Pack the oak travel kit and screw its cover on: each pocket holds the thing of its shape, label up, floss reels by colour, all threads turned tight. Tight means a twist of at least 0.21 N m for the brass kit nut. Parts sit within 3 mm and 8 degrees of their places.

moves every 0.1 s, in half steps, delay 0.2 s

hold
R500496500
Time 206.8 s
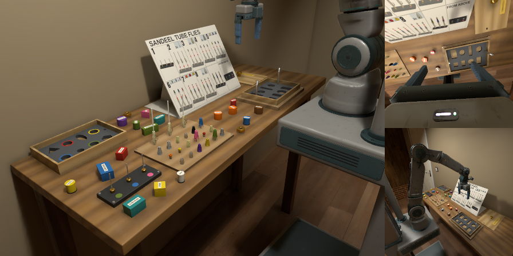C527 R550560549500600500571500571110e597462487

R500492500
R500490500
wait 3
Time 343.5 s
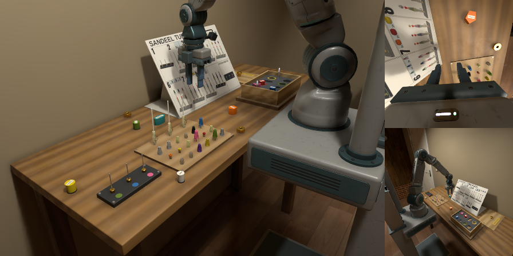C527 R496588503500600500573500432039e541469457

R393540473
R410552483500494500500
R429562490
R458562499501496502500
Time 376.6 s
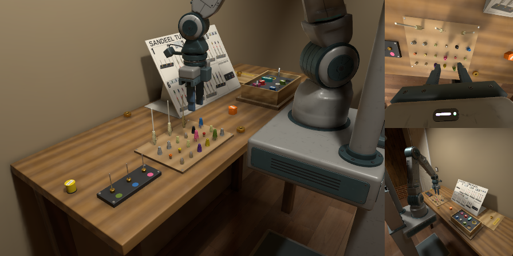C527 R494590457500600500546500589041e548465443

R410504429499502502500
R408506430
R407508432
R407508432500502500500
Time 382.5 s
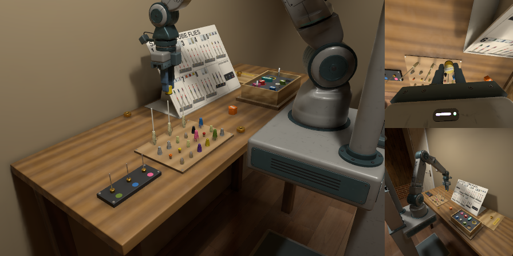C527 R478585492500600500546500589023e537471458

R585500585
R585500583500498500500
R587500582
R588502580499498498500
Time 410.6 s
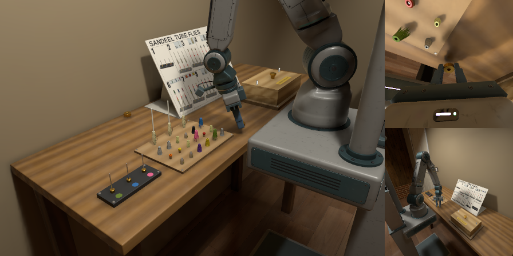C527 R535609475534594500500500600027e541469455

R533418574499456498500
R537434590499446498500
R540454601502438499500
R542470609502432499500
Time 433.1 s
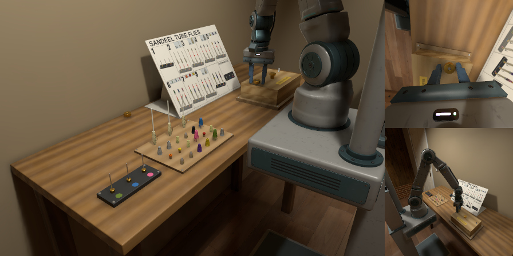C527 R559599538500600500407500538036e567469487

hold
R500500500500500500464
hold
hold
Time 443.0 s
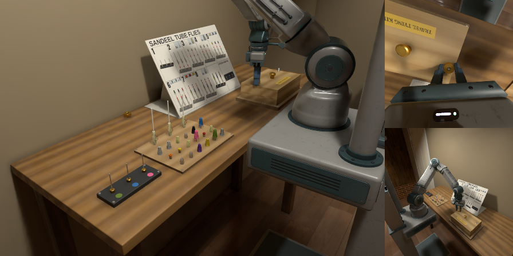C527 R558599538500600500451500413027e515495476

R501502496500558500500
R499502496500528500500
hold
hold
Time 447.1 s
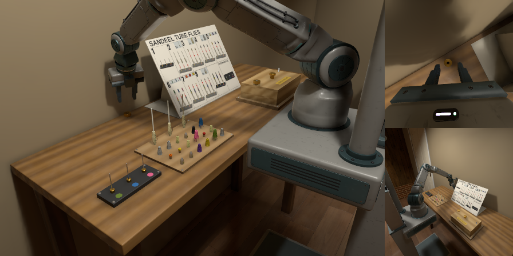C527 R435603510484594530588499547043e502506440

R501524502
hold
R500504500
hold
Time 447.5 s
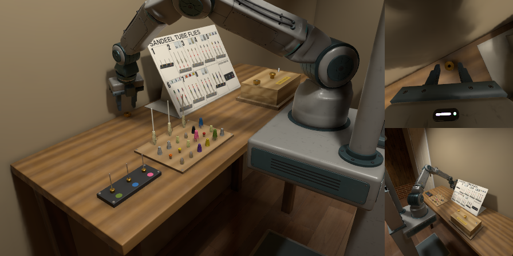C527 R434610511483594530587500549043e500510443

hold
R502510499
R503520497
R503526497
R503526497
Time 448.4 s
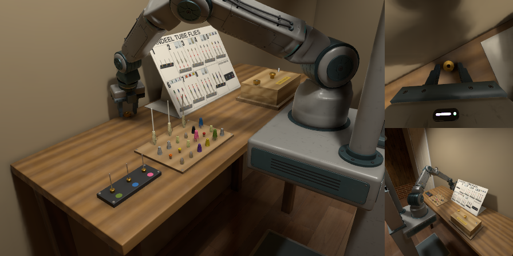C527 R435616510483594530587500549043e498512443

hold
R500498500500500500460
R500498500500500500460
R500500500500500500460
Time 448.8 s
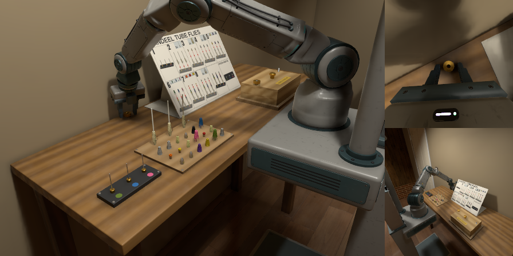C527 R435617510483594530587500549043e498513443

R500500500500500500490
R500500500500500500490
R500500500500500500490
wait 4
R500484500e502496491
R502464499
R504436499500498500500
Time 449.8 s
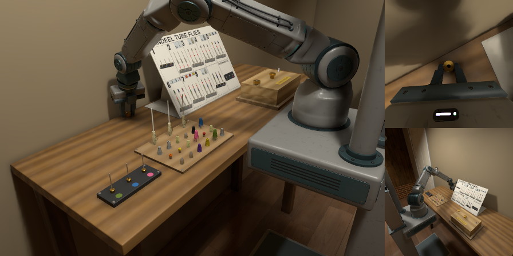C527 R435617510483594530587500549027e498513443

R508418500
R520404497500496500500
R535398491500492500500
R555400489500488500500
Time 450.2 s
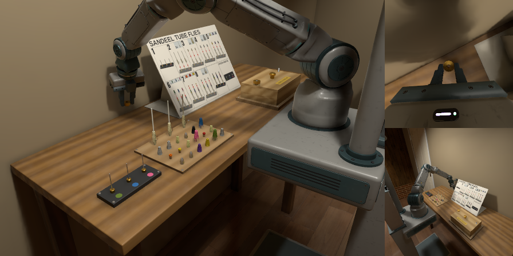C527 R436603510483594530587500550027e501507441

R569408487499484498500
R581422486499480498500
R588430487501478498500e588418495
R596440488500476500500e595422499
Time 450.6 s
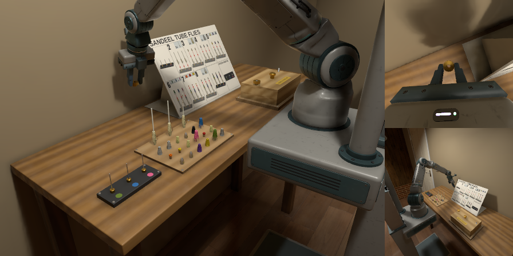C527 R450582508479594527580500559027e518485439

R601446489500476500500e602428508
R604452493499474498500e611432520
R607458496499474498500e615440527
R608464500499472498500
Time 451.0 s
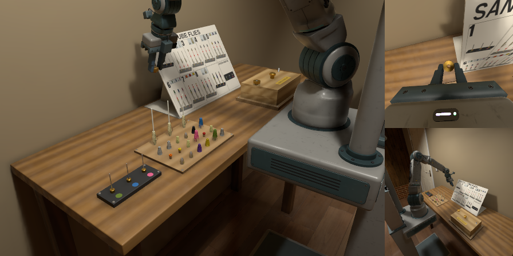C527 R467572506475594524571501571027e534473440

R609468504500470500500
R610472509499470498500
R612476515499470498500
R611482520499470498500
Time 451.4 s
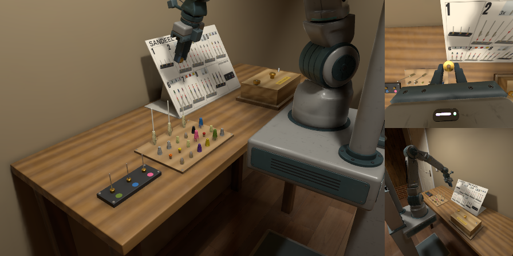C527 R492564506470594518552500585027e565460448

R610484524500470500500
R609488528502468499500
R609492535501468498500e598508525
R607496542499468498500
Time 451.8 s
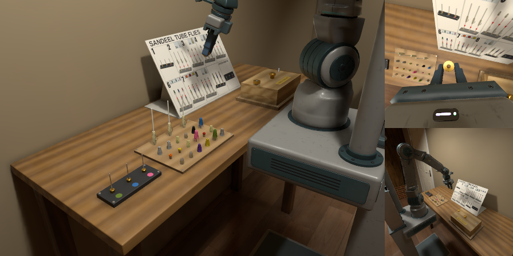C527 R514561511467594511532500595027e588459455

R604500546499468498500
R601502551500468500500
R598504556502468499500
R595506561501468498500e566526546
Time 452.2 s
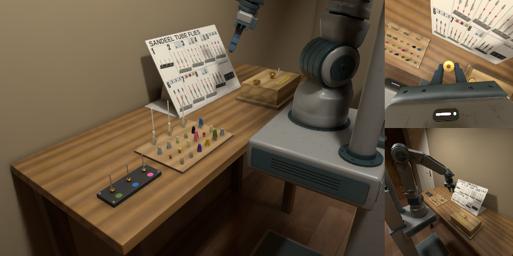C527 R533561519466594504513500599027e601461459

R593508566501468498500e569534554
R590510571499470498500e568540560
R588512573500470500500e564546561
R583516577500470500500
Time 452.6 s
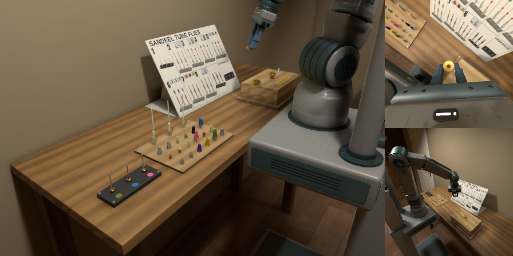C527 R552562531466594497490500599027e616466468

R580520580501470498500
R574522583501472498500
R573524584502472499500
R569530585502474499500
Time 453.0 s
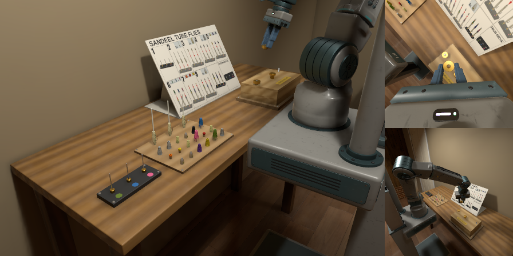C527 R569566547467594489469500595027e628477481

R565536588502474499500e522568573
R557542588502476499500e512570575
R552550583502476499500e505572573
R542560570502482499500
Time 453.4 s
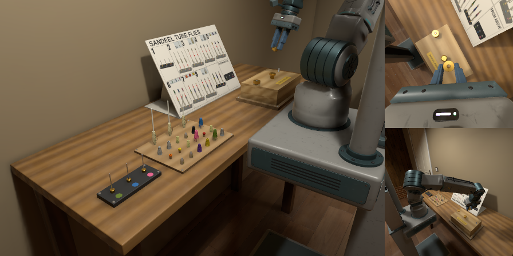C527 R582573565470594483451500587027e636491496

R531566554502486499500
R517562533
R508552514502496499500
R501536504
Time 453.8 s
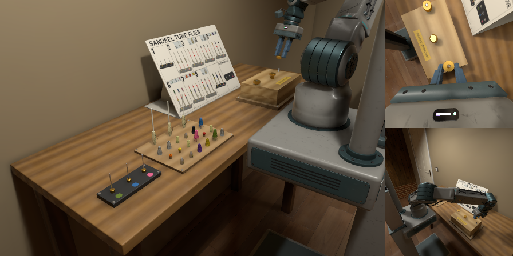C527 R590586578472594479441500581027e637505509

R498522501500500500500
hold
R500502500
hold
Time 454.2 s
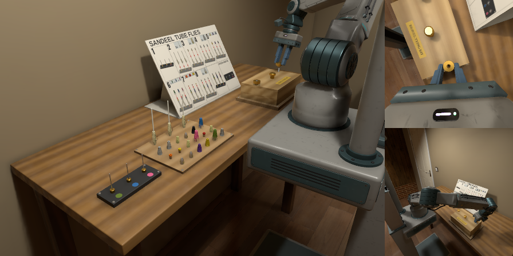C527 R591593579472594479440500580027e638511512

hold
R502502501
R504504501
R504508501
R502510501
R500514500
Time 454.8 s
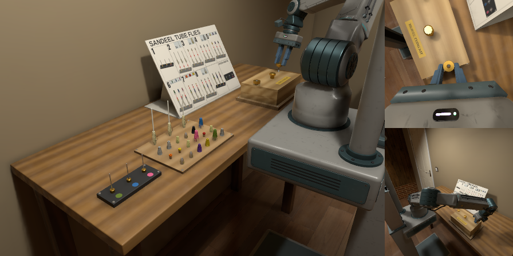C527 R591593579472594480440500580027e638511513

R498518501
R500518500
R501510502
R500502500
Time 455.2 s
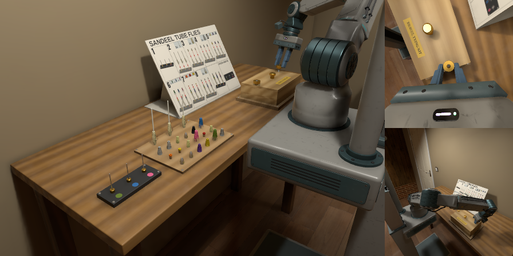C527 R591596579472594479440500580027e638513513

hold
hold
R502502499500546500500e506472478
R502502499500592500500
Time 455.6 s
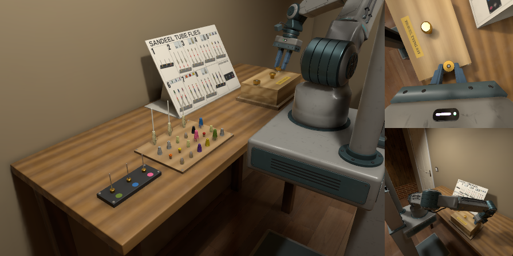C527 R591597579472594479440500580027e638513514

R501502498502618499500
R501502498500620500500
R501502498498620501500e457412456
R501502496498618501500
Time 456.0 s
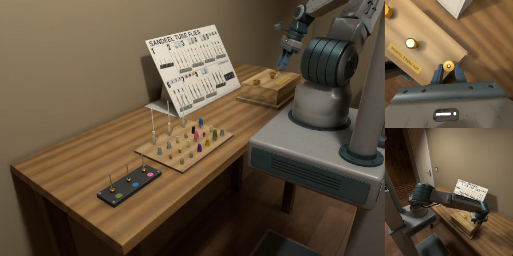C527 R591597579466594500497499600027e640505507

R501502496498618501500
R501502496498616501500
R499500498496598501500
R499500498497578503500
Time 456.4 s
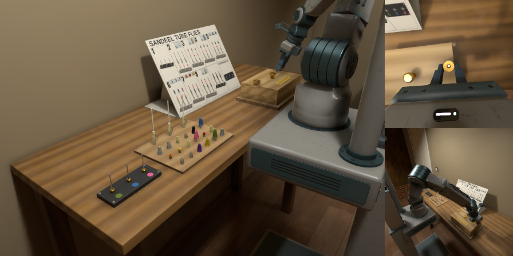C527 R591597578476594526572499570027e628487499

R498500499499568502500
R497500497499566502500
R497500497499566502500
R495500497499566502500
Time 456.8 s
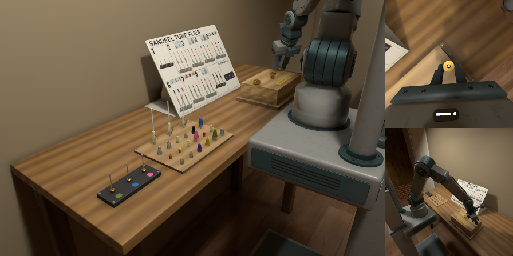C527 R591597578494594534598499521027e611479499

R495500497499568502500
R495502497499582504500
R496502499499600504500e496522530
R494502500499612504500e513538542
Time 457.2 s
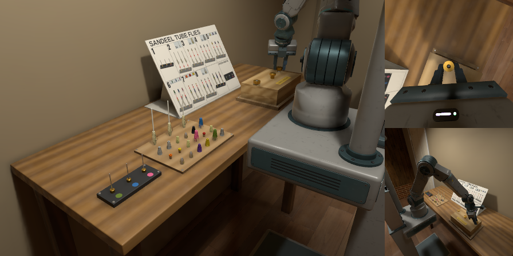C527 R591597578510594533597499474027e606478501

R494504502501616502500e533554551
R494504502501618502500e542568557
R494504502501618504500e549580559
R497504503501620504500e539580554
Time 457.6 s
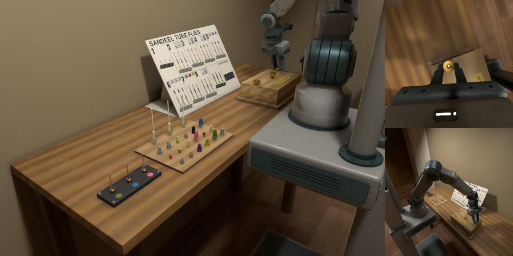C527 R591597578531594517551499414027e607485508

R499504502501620502500
R499504502502620501500
R499504504502618499500
R499504504500604500500e489522520
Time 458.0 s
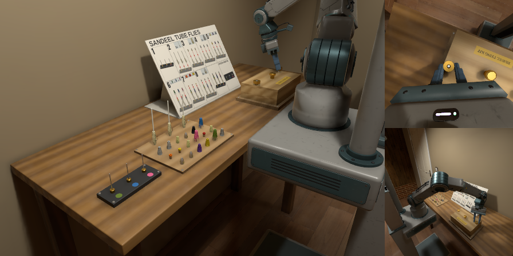C527 R590597579533594489470499405027e613499519

R501504502500582500500e465496509
R501504504502554501500e453480502
R501502504502528501500
hold
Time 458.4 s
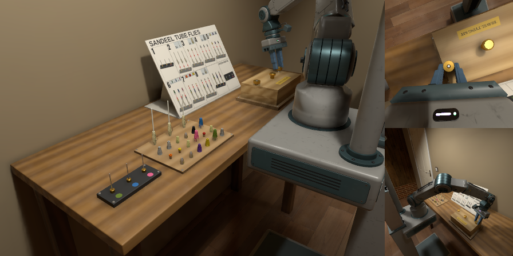C527 R590597579518594470416499446027e607502523

hold
R501504502502450501500e531506494
R501504502505402505500e560508486
R501504502506376509500
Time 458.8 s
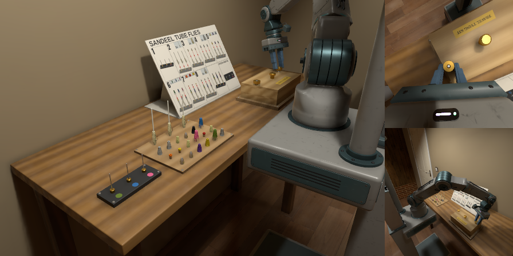C527 R590597579517594470415499448027e606501523

R501504502505376509500
R501506502503374510500
R501506502500374508500
R503506503498374509500
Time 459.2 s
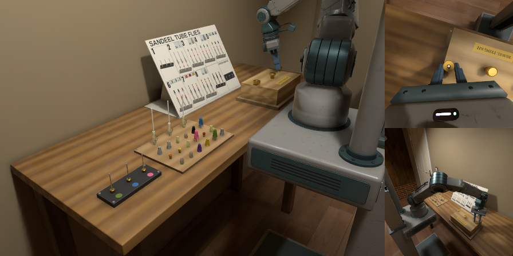C527 R590597579528596495482500402027e615499518

R503506503496374507500
R503506503496374507500
R502508506495374505500e567524471
R502508506493374504500e565536478
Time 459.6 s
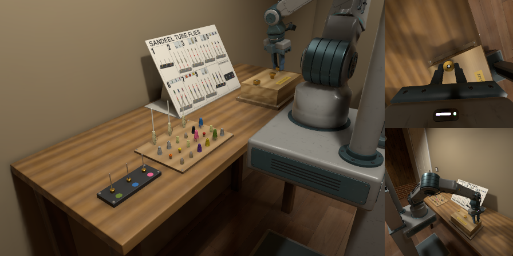C527 R590597579515598516571500430027e630498509

R502508506492374502500e565550487
R500508506492374500500e561562494
R499508504493374498500e551568503
R499508504495374497500
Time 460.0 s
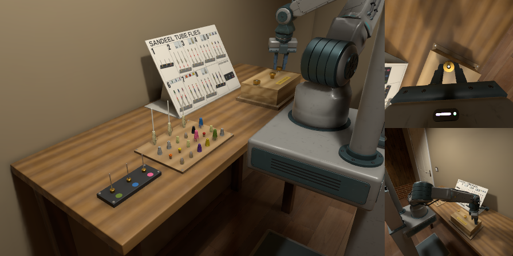C527 R591597579500599517600501499027e640503505

R499510504495374495500
R499510504496374495500
R497510503498374492500
R497510503500374492500e492528523
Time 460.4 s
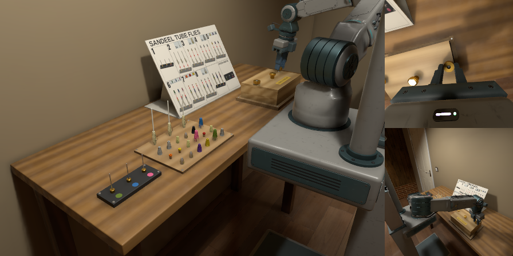C527 R591597579491599507566500576026e648515506

R497510503500374492500e485514523
R496512501502374491500
R496512501504374493500e487502514
R496512499506372492500e490500509
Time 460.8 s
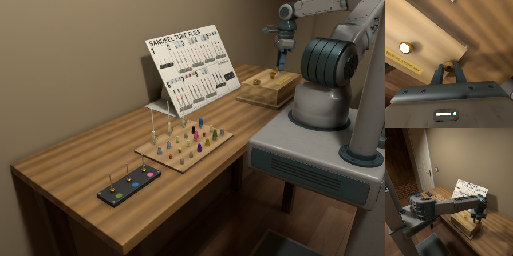C527 R591597579494600499485500599026e647521510

R496512499507380494500
R498512499503422497500
R498512499500468500500
hold
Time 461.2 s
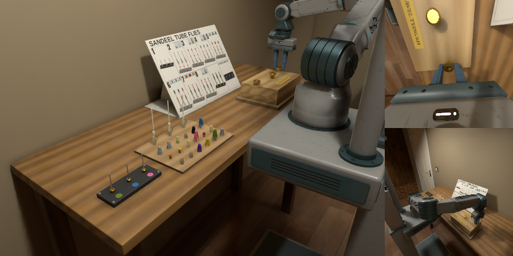C527 R591597579500600500415500552026e646522512

hold
R497514497
R496518495
hold
R496518495498506501500
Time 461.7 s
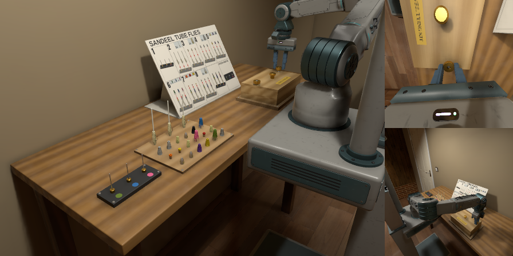C527 R591597579500600501414500550026e646522512

R496516495496546501500
R497516497497592503500
R497514497497620503500
R497514497498624501500
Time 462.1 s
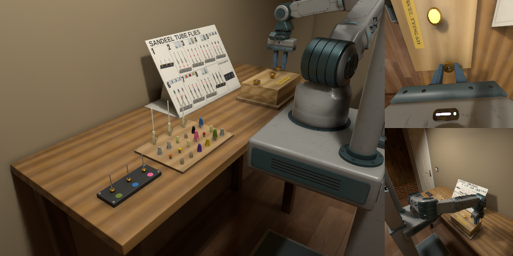C527 R591598579500600501425500567026e645521512

R497514497498624501500
R495514497498626501500
R496512499497626503500
R496512499497626503500
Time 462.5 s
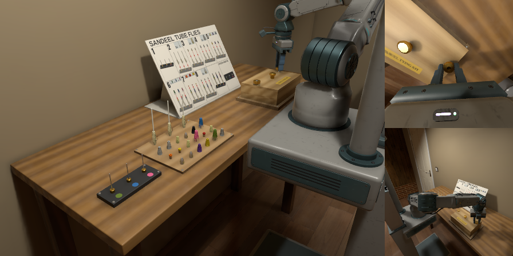C527 R591598579500600501502499600026e642514511

R498512499499626502500
R498512501498626501500
R498512501498624501500
R498510501498624501500
